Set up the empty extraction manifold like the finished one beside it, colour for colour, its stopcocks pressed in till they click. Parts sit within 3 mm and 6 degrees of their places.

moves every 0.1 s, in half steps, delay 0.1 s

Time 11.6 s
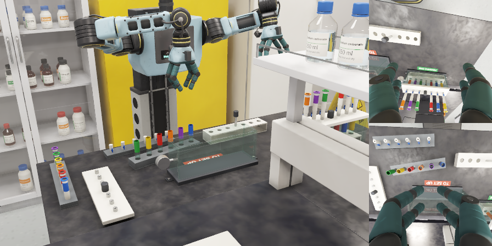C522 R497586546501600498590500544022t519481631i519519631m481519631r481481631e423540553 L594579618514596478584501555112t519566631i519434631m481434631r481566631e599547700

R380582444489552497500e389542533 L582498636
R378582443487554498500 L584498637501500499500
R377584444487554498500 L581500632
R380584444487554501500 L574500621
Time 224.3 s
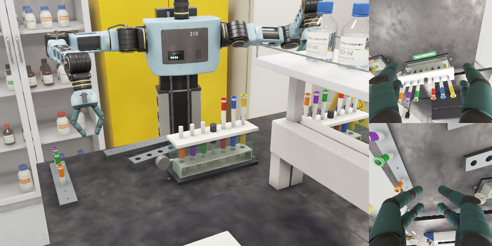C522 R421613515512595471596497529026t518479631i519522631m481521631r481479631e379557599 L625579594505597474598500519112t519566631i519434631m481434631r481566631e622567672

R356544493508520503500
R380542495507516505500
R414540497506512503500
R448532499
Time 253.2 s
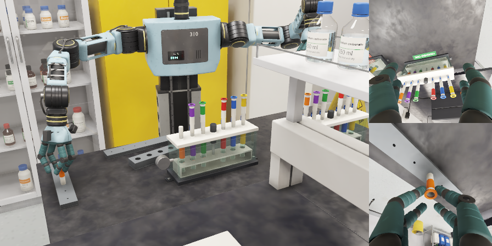C522 R401632492493597475594498466012t518486632i519515632m481513631r481486631e393561579 L625579594505597474598500519112t519566631i519434631m481434631r481566631e622567672

Rt500508496i500487494m500491496r500509496
Rt500513494i500480490m500485492r500515493
Rt500514494i500479490m500485493r500516493
R500488500r500511494
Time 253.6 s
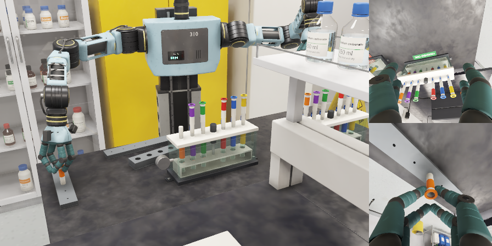C522 R401632492493597475594498466010t518488631i519513631m481506628r481494628e393561579 L625579593505597474598500519112t519566631i519434631m481434631r481566631e622567672

R500472500r500510495
R511452503e496480501
R531434507e499472501
R565426512500502500500
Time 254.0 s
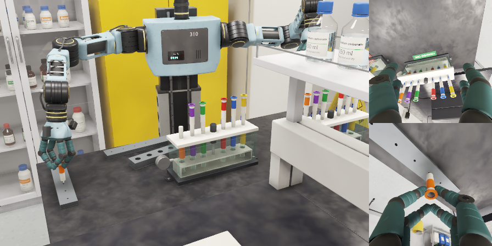C522 R402628492493597475594498466009t518488631i519513631m481505628r481494628e392560580 L625579593505597474598500519112t519566631i519434631m481434631r481566631e622567673

R601426517500504500500
R629432521500506500500
R645434523500506500500
R650434523500506500500e540470467
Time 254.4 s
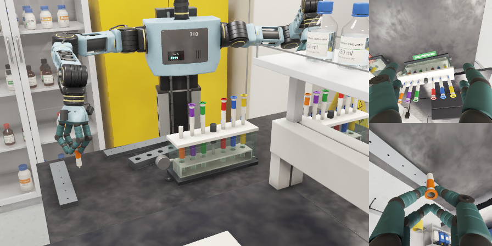C522 R419616494492596475593498463009t518488631i519513631m481505628r481494628e393556579 L625579594505597474598500519112t519566631i519434631m481434631r481566631e622567672

R652436525500508500500e553466457
R652436525500508500500e560468456
R650436526501508499500e569464457
R649438525501508499500
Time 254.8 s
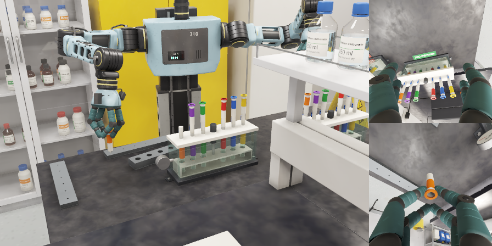C522 R443606498491596475591498459009t518488631i519513631m481505628r481494628e400551573 L625579594505597474598500519112t519566631i519434631m481434631r481566631e622567672

R649436525
R649436525500506500500
R649438525500506500500
R646440525500506500500
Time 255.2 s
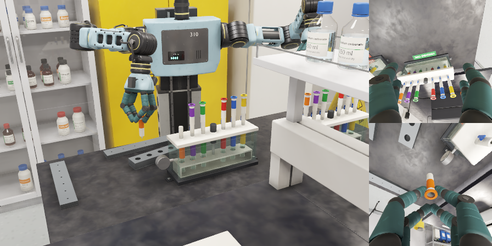C522 R468595502490596476590499456009t518488631i519513631m481505628r481494628e414545566 L625579594505597475598500519112t519566631i519434631m481434631r481566631e622567672

R639442523499506499500e614468478
R618456520499506499500
R587478516
R553494511
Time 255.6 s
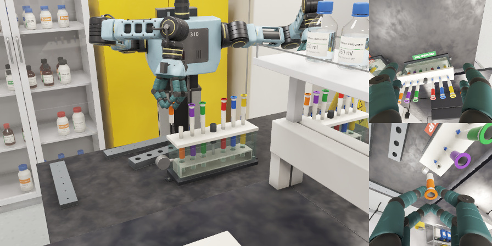C522 R490587505488596476588499453009t518488631i519513631m481505628r481494628e432540562 L625580594505597474598500519112t519566631i519434631m481434631r481566631e622567672

R525500507
hold
hold
hold
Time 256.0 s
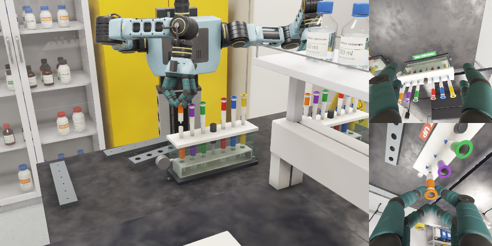C522 R495587506489596476588498452009t518488631i519513631m481505628r481494628e438540562 L625579594505597474598500519112t519566631i519434631m481434631r481566631e622567672

hold
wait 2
R493500501
hold
hold
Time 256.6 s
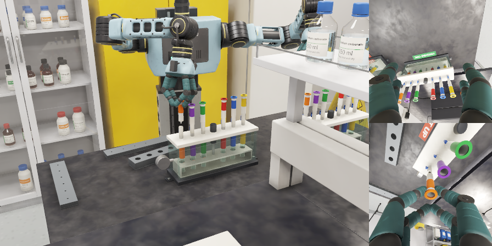C522 R495587506489596476588498452009t518488631i519513631m481505628r481494628e437540562 L625579594505597474598500519112t519566631i519434631m481434631r481566631e622567673

hold
hold
R497504503501500499500t500518491i500471483m500481489r500518489
R497510503500500497500t500522488i500466478m500476484r500523485
R497518503t500523488i500465478m500475484r500525484
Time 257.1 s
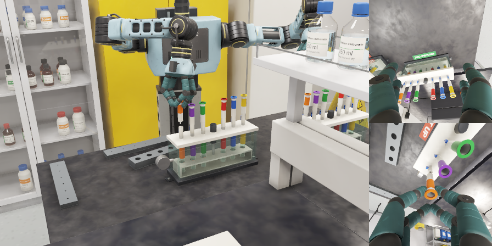C522 R495587506489597476588498452009t518488631i519513631m481505628r481494628e437540562 L625579594505597474598500519112t519566631i519434631m481434631r481566631e622567673

R497524503t501523488i500464477m500475483r500525483
R497526503t501524487i500463475m500474482r500526482
R497524503
R497520503i500464476m500475482
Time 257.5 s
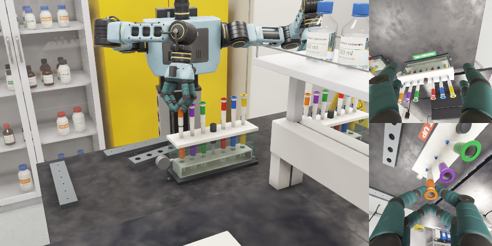C522 R495591506490597476588497452008t519488630i519513631m481504628r481494628e436542561 L625579594505597474598500519112t519566631i519434631m481434631r481566631e622567672

R496524501i500463475m500474482
Rt500524487m500474481r500527481
hold
R496506498i500462474
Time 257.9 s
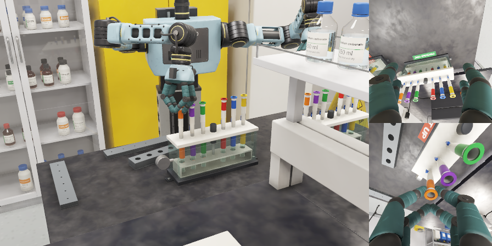C522 R495592506490597476588497452008t519489630i519513631m481504628r481494628e436543561 L625579594505597474598500519112t519566631i519434631m481434631r481566631e622567672

R496500498t500525486i500462473m500473480r500528480
R496498498
hold
hold
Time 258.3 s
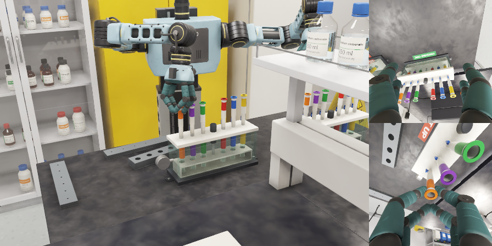C522 R495592506490597476588497452008t518488630i519513631m481504628r481495628e436543561 L625580593505597474598500519112t519566631i519434631m481434631r481566631e622567672

hold
Rt500513494i500478489m500485491r500515491
Rt500500499i500499500m500499500r500499500
Rt500498500i500502500m500502500r500498500
Rt500496500i500504500m500504500r500496500
Rt500492500i500508500m500511501r500492501
Rt500491501i500508500m500512502r500490502
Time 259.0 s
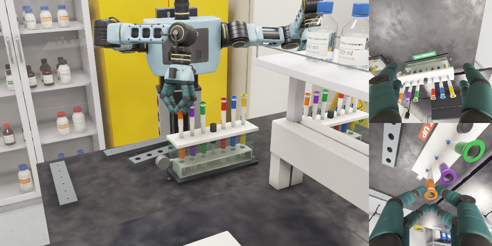C522 R495592506490597476588497452014t518486630i519516631m481507628r481491628e436543561 L625579594505597474598500519112t519566631i519434631m481434631r481566631e622567672

Rt500495501i500505500m500511503r500490503
Rm500508502r500493502
Rr500495501
hold
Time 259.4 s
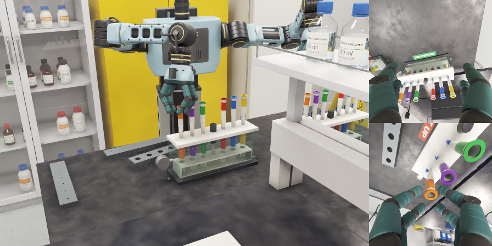C522 R495592506490597476588497452028t518478631i519522631m481518631r481482631e436543561 L625579594505597474598500519112t519566631i519434631m481434631r481566631e622567672

Rm500502500
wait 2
R499482501
R497466503
R497448503
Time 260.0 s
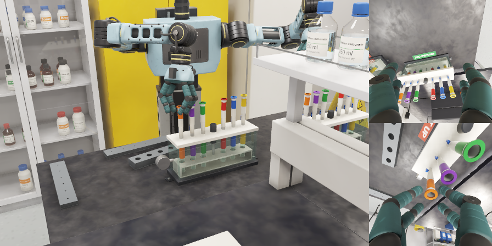C522 R495591506490597476588497452027t518478631i519522631m481522631r481479631e436543561 L625579594505597474598500519112t519566631i519434631m481434631r481566631e622567672

R493438507e504472507
R473436524e478466512
R448442547
R424452565
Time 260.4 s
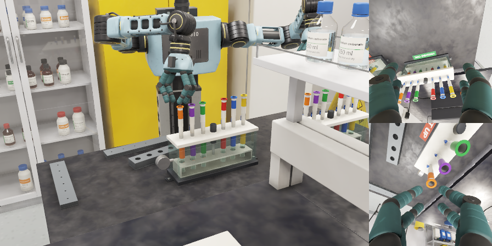C522 R494582507490597476588497452027t518478631i519522631m481522631r481479631e435538562 L625579594505597474598500519112t519566631i519434631m481434631r481566631e622567673

R411464578
R407472582
R411476578
R426482564
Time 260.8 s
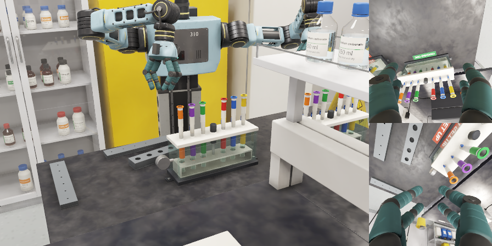C522 R481576518490596475588496453027t518478631i519522631m481522631r481479631e419536567 L625579594505597474598500519112t519566631i519434631m481434631r481566631e622567673

R445488550503502500500
R466492531
hold
hold
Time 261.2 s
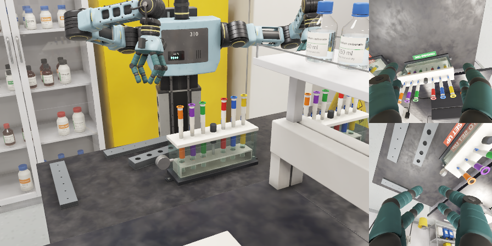C522 R471573527491596475588496452027t518478631i519522631m481522631r481479631e409536572 L625579594505597474598500519112t519566631i519434631m481434631r481566631e622567672

hold
hold
hold
hold
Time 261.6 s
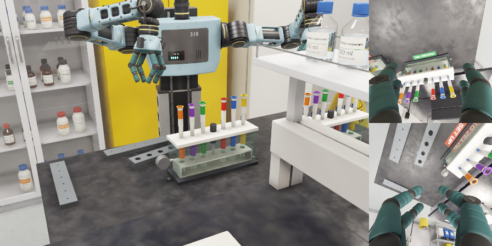C522 R470573527490597476588497452027t518478631i519522631m481522631r481479631e408536572 L625579594505597474598500519112t519566631i519434631m481434631r481566631e622567672

hold
hold
hold
hold
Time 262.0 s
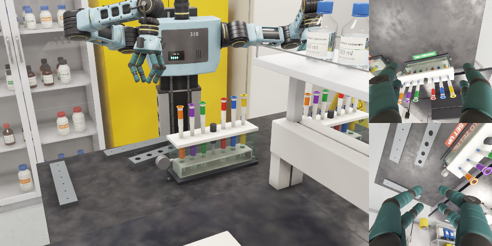C522 R470573527490597476588497452027t518478631i519522631m481522631r481479631e408536572 L625579594505597474598500519112t519566631i519434631m481434631r481566631e622567672

done
